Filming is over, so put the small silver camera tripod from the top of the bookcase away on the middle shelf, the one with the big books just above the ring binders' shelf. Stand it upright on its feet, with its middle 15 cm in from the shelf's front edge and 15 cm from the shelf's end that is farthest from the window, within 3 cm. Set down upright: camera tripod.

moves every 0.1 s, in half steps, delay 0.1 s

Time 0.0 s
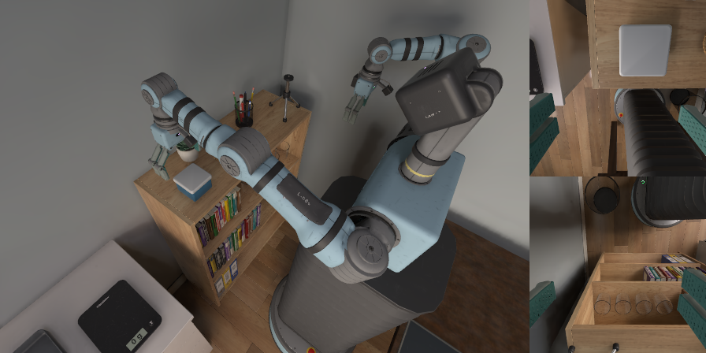C551 R590649452500600500441500420120e649586440 L446643378500600500559500581120e493596343

hold
R499502503500498500500
R497506510503490501500
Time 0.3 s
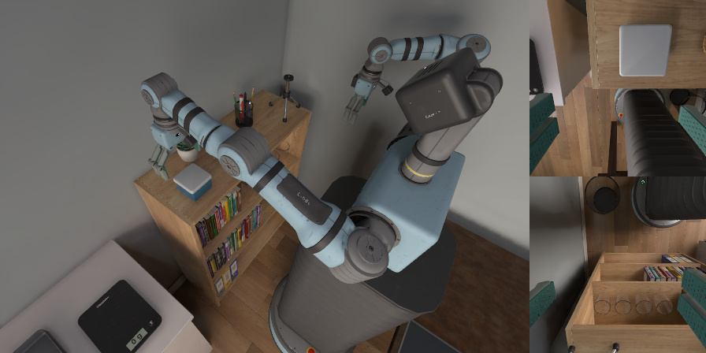C551 R590649452500600500441500419120e649586440 L446643378500600500559500581120e493596343

R492516524510478505500
R485528540517462506500
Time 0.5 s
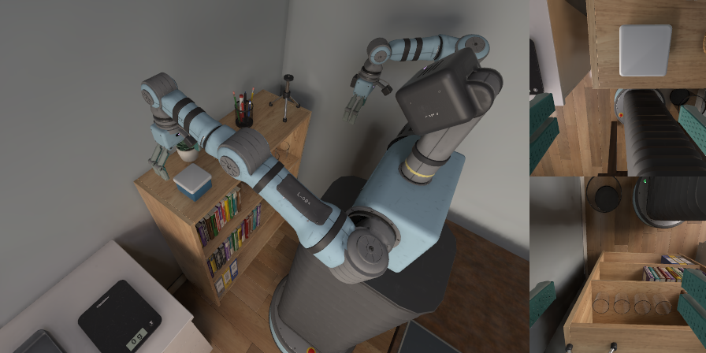C551 R590650453500600501445501417120e649586440 L446643378500600500559500581120e493597343

R478540555524446508500
R470546569531434510500
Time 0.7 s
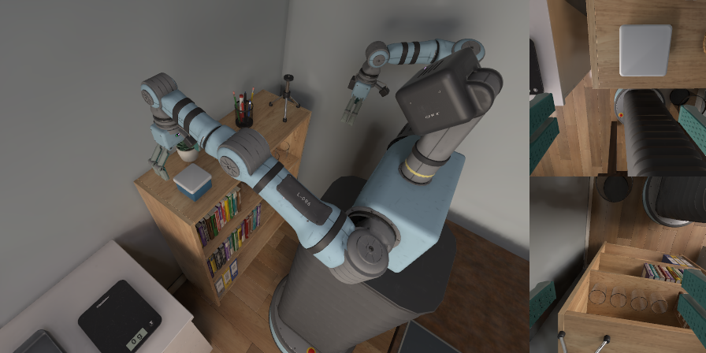C551 R588654458497600507458505409120e649590442 L446643378500600500559500581120e493597343

R458550577540424509500
R451550580550418507500
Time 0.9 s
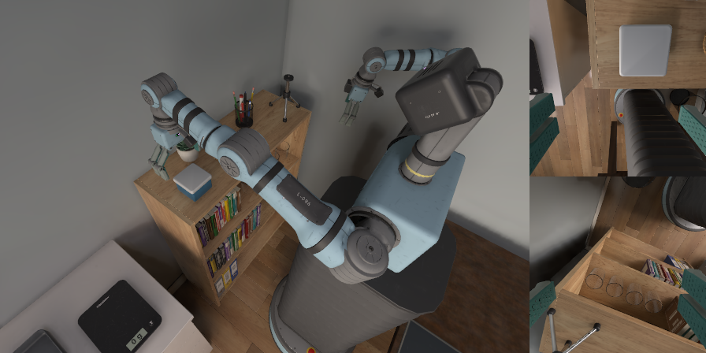C551 R585659465490598516482514403120e650598446 L446643378500600500559500581120e493597343

R442550579559414504500
R435544578566414501500e495622515
